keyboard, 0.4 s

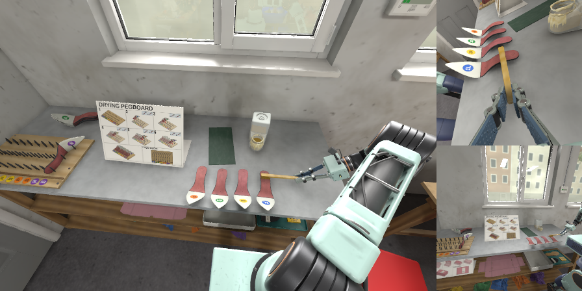R 373 715 428, -80 59 1, 13 15 98, 13. Base. Head 6 49. Camera 757, 0 75 66, 100 0 0

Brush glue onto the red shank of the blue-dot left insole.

> d4 f7 w31 k3 x4
